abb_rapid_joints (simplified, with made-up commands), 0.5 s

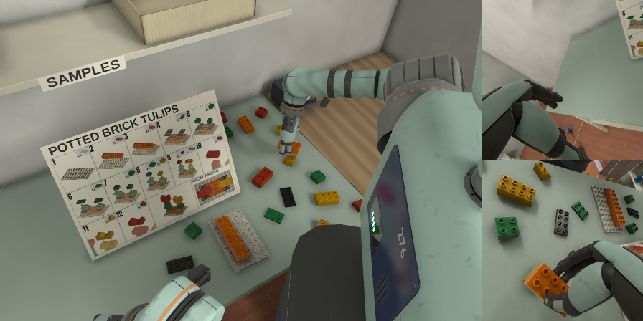R joints -28 54 12 94 101 -88 -66, 175 -534 831, -9 -34 -94, 25 90 -35, 22, tips 12 22 104, 21 56 105, 5 56 105. L joints 40 37 -39 135 82 -142 120, 386 122 1060, 0 0 -100, -100 0 0, 81, tips 13 10 103, 18 -89 104, 3 -90 105. Torso joints 357. Base. Camera 226 253 1630, 7 -66 -75, -99 -16 4
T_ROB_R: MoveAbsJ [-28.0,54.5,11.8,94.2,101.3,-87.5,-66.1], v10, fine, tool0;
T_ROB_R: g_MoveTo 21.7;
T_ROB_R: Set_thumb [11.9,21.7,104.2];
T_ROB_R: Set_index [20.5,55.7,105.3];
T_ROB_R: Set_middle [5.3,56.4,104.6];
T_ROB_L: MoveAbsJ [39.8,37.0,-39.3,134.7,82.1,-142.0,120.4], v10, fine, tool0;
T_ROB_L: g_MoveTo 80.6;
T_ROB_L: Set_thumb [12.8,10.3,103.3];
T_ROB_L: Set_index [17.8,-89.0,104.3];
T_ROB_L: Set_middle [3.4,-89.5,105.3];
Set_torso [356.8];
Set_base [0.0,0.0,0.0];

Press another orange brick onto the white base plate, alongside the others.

T_ROB_R: MoveAbsJ [-25.2,55.9,6.8,100.6,102.0,-94.1,-73.8], v100, fine, tool0;
T_ROB_R: g_MoveTo 7.2;
T_ROB_R: Set_thumb [14.1,39.5,99.2];
T_ROB_R: Set_index [19.1,47.0,103.0];
T_ROB_R: Set_middle [4.8,50.4,102.6];
T_ROB_L: MoveAbsJ [39.7,37.0,-39.3,134.7,82.1,-142.0,120.4], v10, fine, tool0;
